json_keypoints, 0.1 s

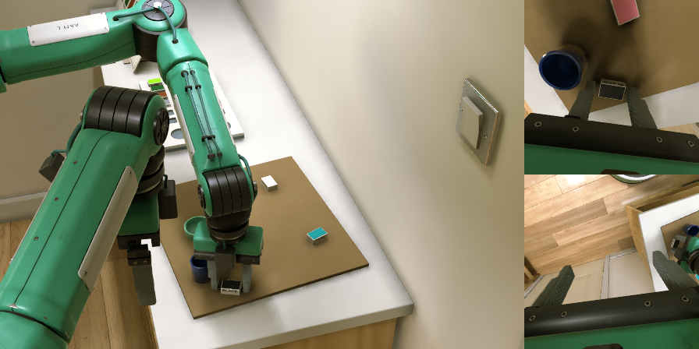R 438 -246 327, 0 0 -100, 0 100 0, 110. L 555 -15 28, 0 0 -100, 97 -26 0, 45. Camera 505 -909 974, 9 78 -62, 99 -13 -1
{"right": {"points": [438.4, -246.3, 447.4, 438.0, -311.3, 327.4, 438.1, -181.3, 327.4]}, "left": {"points": [554.4, -15.8, 148.2, 585.9, -23.8, 28.2, 523.1, -7.1, 28.2]}}

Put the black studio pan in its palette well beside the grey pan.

{"right": {"points": [438.2, -246.0, 447.4, 438.0, -311.1, 327.5, 438.0, -181.1, 327.4]}, "left": {"points": [554.5, -15.7, 147.6, 586.2, -23.7, 27.6, 523.3, -7.0, 27.6]}}
